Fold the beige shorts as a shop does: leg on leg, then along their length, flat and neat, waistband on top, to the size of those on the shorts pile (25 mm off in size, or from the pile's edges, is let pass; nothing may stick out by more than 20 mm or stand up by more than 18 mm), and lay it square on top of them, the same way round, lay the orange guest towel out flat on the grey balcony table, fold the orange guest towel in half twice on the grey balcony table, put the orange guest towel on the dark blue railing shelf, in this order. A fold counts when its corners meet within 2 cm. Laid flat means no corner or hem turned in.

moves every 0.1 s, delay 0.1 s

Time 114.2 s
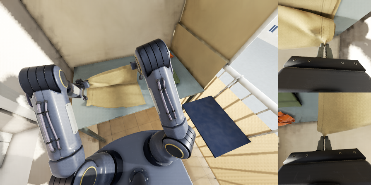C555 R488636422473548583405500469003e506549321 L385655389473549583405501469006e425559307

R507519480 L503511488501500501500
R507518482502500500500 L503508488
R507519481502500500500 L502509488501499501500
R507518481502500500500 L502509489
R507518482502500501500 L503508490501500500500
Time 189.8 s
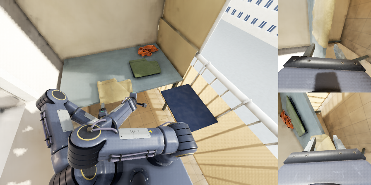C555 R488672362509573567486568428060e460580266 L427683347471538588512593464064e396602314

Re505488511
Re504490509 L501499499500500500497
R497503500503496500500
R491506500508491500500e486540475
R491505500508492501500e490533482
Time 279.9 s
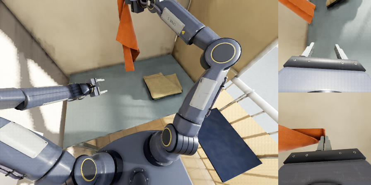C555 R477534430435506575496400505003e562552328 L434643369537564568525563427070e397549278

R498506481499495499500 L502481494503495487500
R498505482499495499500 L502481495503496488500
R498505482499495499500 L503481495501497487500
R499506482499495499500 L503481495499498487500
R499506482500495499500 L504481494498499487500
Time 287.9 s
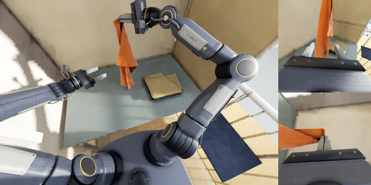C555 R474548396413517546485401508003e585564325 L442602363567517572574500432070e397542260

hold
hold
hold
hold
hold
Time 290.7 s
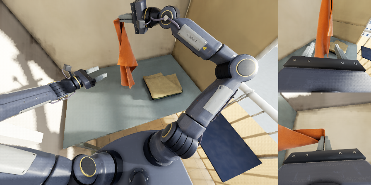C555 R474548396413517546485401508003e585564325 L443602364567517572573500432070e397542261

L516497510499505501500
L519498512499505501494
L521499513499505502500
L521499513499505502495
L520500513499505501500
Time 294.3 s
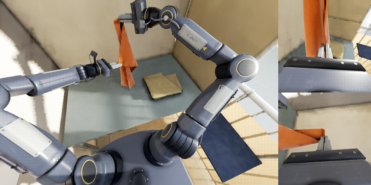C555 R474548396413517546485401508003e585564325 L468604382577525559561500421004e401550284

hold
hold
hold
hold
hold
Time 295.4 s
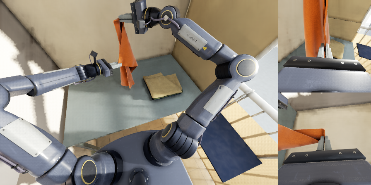C555 R474548396413517546485401508003e585564325 L468604382577525559561500421004e401550284

hold
hold
hold
hold
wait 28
R500499499498501501500 L499499499501500500500
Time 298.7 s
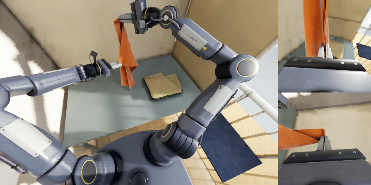C555 R474548396413517546485401508003e585564325 L468604382577525559561500421004e401550284

R500499499496502502500 L499499499501500501500
R500499499494502503500e499501502 L498498498501499502500
R500499500491503504500 L497497498501499503500
R501499500488505506500 L495497498502499503500
R501498500486506507500e498492494 L494497498502499503500
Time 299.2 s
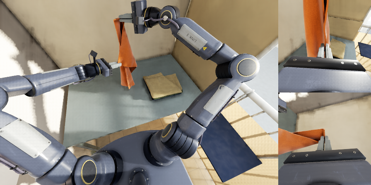C555 R474548396414518547491402520003e584563324 L467604382576526560562503421004e401549282

R501498500485507508500e498494496 L493497498502499504500
R500499501485507508500 L494496499502499504500
R501499501486506508500 L494496500502499504500
R501498501485506509500 L493495499502499504500
R501499501485507508500e496493496 L493495499502499504500
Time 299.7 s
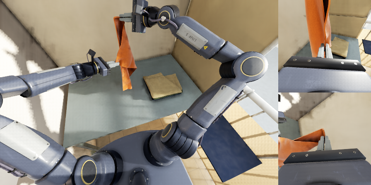C555 R475548397417519553509412546003e583559321 L463602382572529563563511423004e402547280

R500499501485507508500 L493495499502499504500
R501499501485506508500 L493494499502499504500
R501499501485506508500e495495497 L492493499502499504500
R500499501486506508500 L492494499502499504500
R500499501486507508500 L492494500502499504500
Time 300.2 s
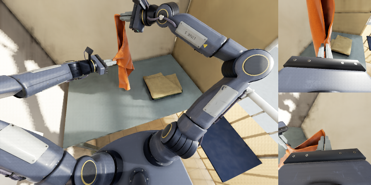C555 R475548399421523556528431567003e581554318 L459599382569532565563518424004e403544277

R501499501485507508500e495493497 L491493500502499504500
R501499501485506508500 L491494499502499505500
R501500502486507509500 L491494500502499506500
R500500501487509509500 L491493500502498507500
R500500501487510508500 L490492499502498507500
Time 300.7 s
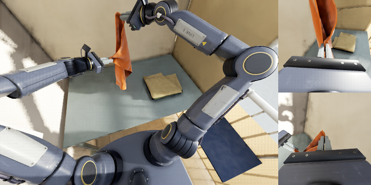C555 R475549400425526560547457577003e578551315 L455597383564536568562527426004e404542273

R500499502488509508500 L489492499502498507500
R501499503488509509500 L488491500502498508500
R501500502488510509500 L488491500502498508500
R501500502487510509500 L488490500502498507500
R501500502487509509500 L487490500502498507500
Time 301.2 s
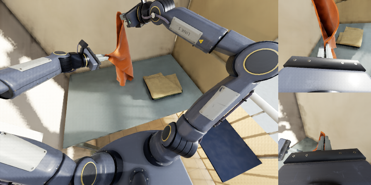C555 R475549402432530567566485574003e572544310 L448592383556542571560538430004e408539269

R501500502488509508500 L487489500502499508500
R501500502488510508500 L487488501501498508500
R501500502488510509500 L488489501501498507500
R501501502487510509500 L488488501502498508500
R500501502487509509500 L488488501502498508500
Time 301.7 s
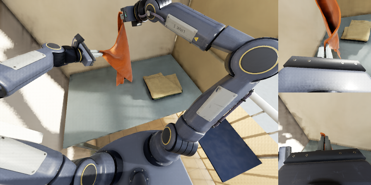C555 R476550404439536570578513561003e567540307 L441587384547548574556548433004e411536266

R500501502487509509500 L488488501502498507500
R500501502487510509500 L488488501502498507500
R500500502488510508500 L489488502502498508500
R500501502488510509500 L491489502501499508500
R500501502489510510500 L491489502501498508500
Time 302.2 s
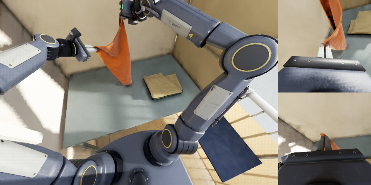C555 R476551406445543571583539540003e562539309 L435580386538551577551558437004e414535263

R500501503490511510500 L491489502501498509500
R501500503492512510500 L491488502500498509500
R500500502492513510500 L491488503499497509500
R500500502492513510500 L491489503500497509500
R499501502492512510500 L491488503500498510500
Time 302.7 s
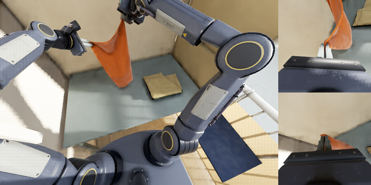C555 R475551408453546575579559514003e558538310 L430575388525556579543566439004e417533263

R499501502492512510500 L492488503499498510500
R500501502492513511500 L492488503499498509500
R500501502492513511500 L491489503500497509500
R499502502492513510500 L491488503500497510500
R499502502492513510500 L493487504500498510500
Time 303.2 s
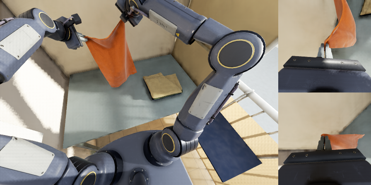C555 R475553410461550578566574486003e554538311 L425569390512560579533572440004e422533265

R499502503492513510500 L492487504500498509500
R499501502492512510500 L492488504499498509500
R499502502492512511500 L493487504499498509500
R499502502492513511500 L493487504500497509500
R498502501492513510500 L493487504500497509500
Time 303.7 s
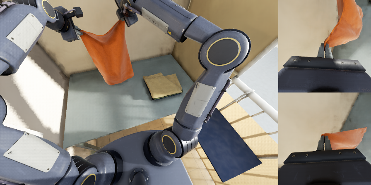C555 R475554412470555578544581460003e549538313 L421562393498562578523576440004e426533268

R498502501492512510500 L493487505500498509500
R499502502493511509500 L494489504500498508500
R499502501494509507500 L496490503500498507500
R499501500496506505500 L498492501500499505500
R499500499498504503500 L498495501500499503500
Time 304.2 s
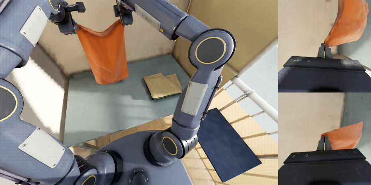C555 R474556414476561576522579443003e543539316 L417557396486562577514579440004e431533272

R500500499499502502500
L500499499500500501500
hold
hold
hold
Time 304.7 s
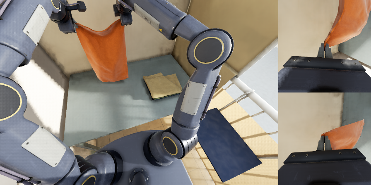C555 R473556414476561575519579442003e542539317 L417556396484561577512579440004e431534273

hold
hold
hold
hold
hold
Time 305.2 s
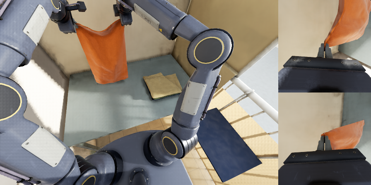C555 R473556414476561575519579442003e543539317 L417556396484561577512579440004e431534273

hold
hold
hold
hold
hold
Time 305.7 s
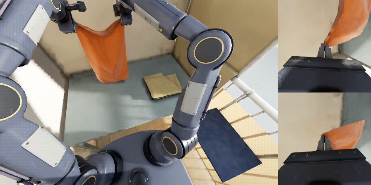C555 R473556414476561575519579442003e543539317 L417556396484561577512579440004e431534273

hold
hold
hold
hold
hold
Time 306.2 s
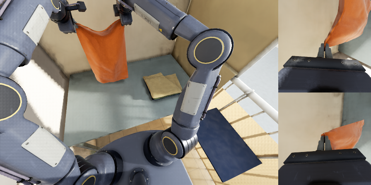C555 R473556414476561575519579442003e543539317 L417556396484561577512579440004e431534273

hold
hold
hold
hold
hold
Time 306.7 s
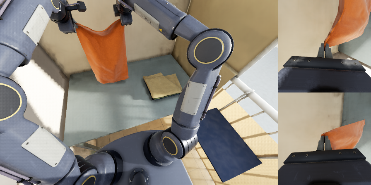C555 R473556414476561575519579442003e543539317 L417556396484561577512579440004e431534273

hold
hold
hold
hold
hold
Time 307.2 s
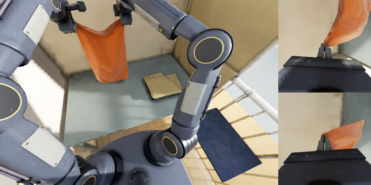C555 R473556414476561575519579442003e543539317 L417556396484561577512579440004e431534273

hold
hold
hold
hold
hold
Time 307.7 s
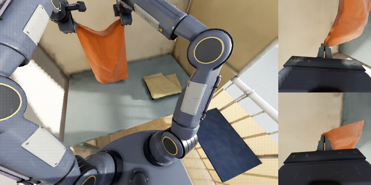C555 R473556414476561575519579442003e543539317 L417556396484561577512579440004e431534273

hold
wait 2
L500499499
R500499501 L499499500501500500500
R499499503501500501500 L497499503502500500500
R499499507503500501500 L495499506503500500500
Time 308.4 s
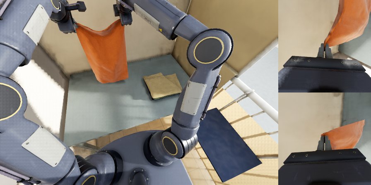C555 R473556414476561575519579442003e542540317 L417556396484561578512579440004e431534273

R499498510504500501500 L495498509504500501500
R498498513505500502500 L494498511505500501500
R498499516506501502500 L492499514506500501500
R497499517506500502500 L491499515506500502500
R496499517506500502500 L491499515506500502500
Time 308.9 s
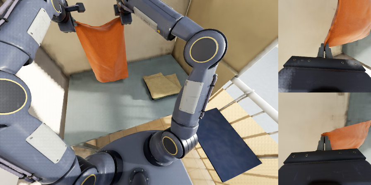C555 R472556421475555580516584448003e541541320 L413556402483555582511584446004e431535277

R497499516507500502500 L492499515507500501500
R496499516507500502500 L493499515507500501500
R495499515506500502500 L494500515507500502500
R495500516506500502500 L495500515506500502500
R495500516506500502500 L495500515506500501500
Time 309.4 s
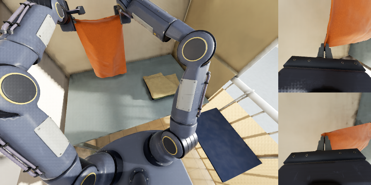C555 R470556431473545585514589457003e538544324 L409556411482544588509590457004e430538282

R495501516506500502500 L495500516506500501500
R495501515507500502500 L495501516506500501500
R495502515507500502500 L495502515506500501500
R495502515506500502500 L495503514506500501500
R495502515506500502500 L495502515507500502500
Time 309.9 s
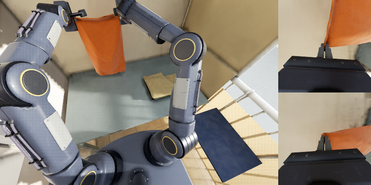C555 R467557440472534590511594468003e535547328 L406557421481535592507594466004e429542289

R495503515506500502500 L495503515507500502500
R495503514506500502500 L495504514506500501500
R496503512505500502500 L495503512505500501500
R496502510504500502500 L497502510504500501500
R498501507503500501500 L498501506503500500500
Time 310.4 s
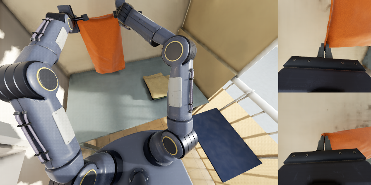C555 R465559448471525592508597476003e530551332 L403559429480525595505597476004e429547296

R499501503 L499501503502500500500
R500502499 L500503500
R501505496 L501505497500500500500
R502508494499500499500 L502508494498500500500
R503512492497500499500 L503512491497500499500
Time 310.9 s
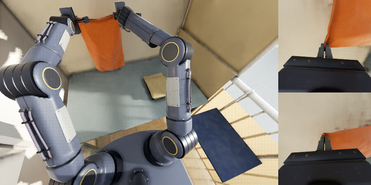C555 R464561450471522593506598479003e529552333 L403562431480522596504598479004e429549297

R504516489495500499500 L504516488495500499500
R504519486495500498500 L504518486494500499500
R505518484495500498500 L505517484494500499500
R505516483494500498500 L505517483494500499500
R506517482494500498500 L506517482494500499500
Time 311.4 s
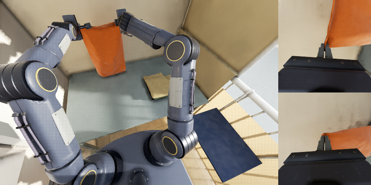C555 R466570445471530591509595472003e532549330 L405570425481530593506595470004e430545293

R506517481494500498500 L506516481494500499500
R506515481494500498500 L505515481494500499500
R506515480494500498500 L506515481495500498500
R506516480494500498500 L506516480494500498500
R506516480494500498500 L507516480494500499500
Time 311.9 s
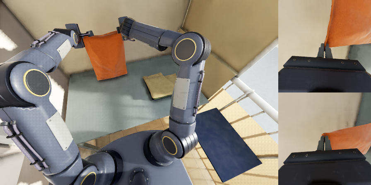C555 R468578436472540587512592462003e537545326 L407579417481540590508592461004e431541287

R506516481495500499500 L506516481495500499500
R506517482495500499500 L506516482495500499500
R505516482495500498500 L505516482495500499500
R505516481495500498500 L506516482495500499500
R505516481495500498500 L505516481495500499500
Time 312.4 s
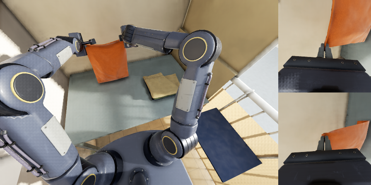C555 R472589426474550583515587453003e541542322 L411589406483550585510587451004e433537282

R506517482495500498500 L506516481495500499500
R506516482495500499500 L505516482494500499500
R506515482495500499500 L506515483495500499500
R504514484495500499500 L505514484496500499500
R503511487496500499500 L504511487496500499500
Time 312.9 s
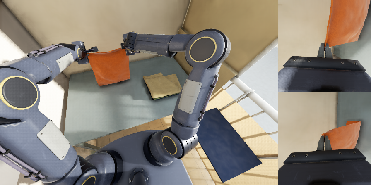C555 R475598416475558578518582445003e544540318 L414598397484558580512582443004e434535277

R503508491497500499500 L502507491
R502505494 L502505493498500500500
R501502496499500499500
hold
hold
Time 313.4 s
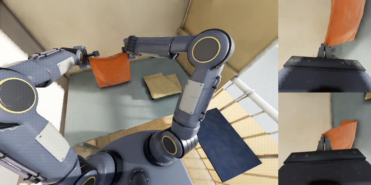C555 R476602412476561575519579441003e544540317 L415602393484562577512579440004e435534276

hold
hold
hold
hold
hold
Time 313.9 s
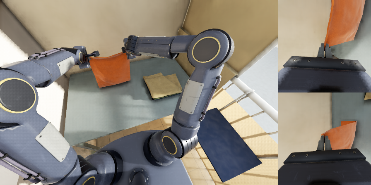C555 R476602412476562575519579441003e544540317 L415602393484562577512579440004e435534276

hold
hold
R500500499e506505507
Re512510512
Re514511514
Re514512514
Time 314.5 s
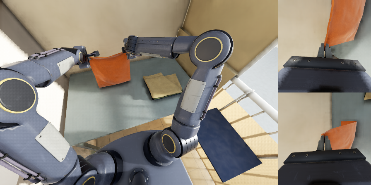C555 R476602412476562575519579441003e547542320 L415602393484562577512579440004e435534276

Re514513515
Re514515516
Re514517516
Re513519517
Re513520518
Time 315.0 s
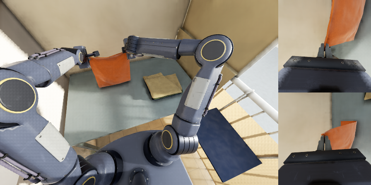C555 R476602412476562575519579441003e555549327 L415602393484562577512579440004e435534276

Re512522518
Re511525519
Re510527519
Re508529520
Re506528518
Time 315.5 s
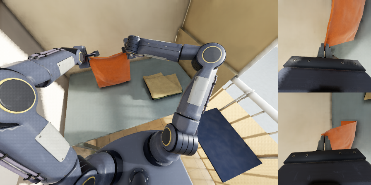C555 R476602412476562575519579441003e562561337 L415602393484562577512579440004e435534276

hold
hold
R500499498
hold
hold
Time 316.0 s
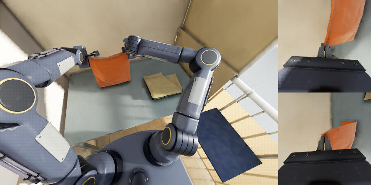C555 R476602412476562575519579441003e564568341 L415602393484562577512579440004e435534276

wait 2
R501501496 L501502496
R501504493499499499500e503504502 L501505493499500500500
R503507490499498499500 L502507490
R503511487498498499500 L503510487498500499500
R505513484498497498500 L505514483497500499500
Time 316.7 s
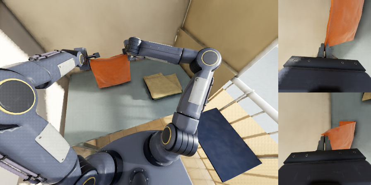C555 R477604410476562574520578441003e565569341 L416604390484562577512578439004e435534275

R506516481498496498500 L506516480497500499500
R507518480497496498500 L507517480497500499500
R506518479497496497500 L506518480497500500500
R506518479497496497500 L505518479497500500500
R506517480497496498500 L506517479497500499500
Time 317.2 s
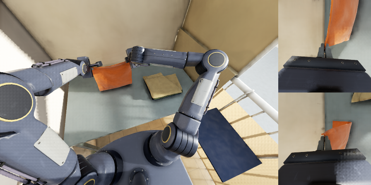C555 R480613400473566570527575439003e571569338 L419613381485567573513574435004e437533272

R506518479497495498500 L506518479497500499500
R506518480497495497500 L506517480497500499500
R506515482498496498500e508505498 L505516482497500499500
R505512485498497498500 L504512485498500500500
R503509490 L503508489498500500500
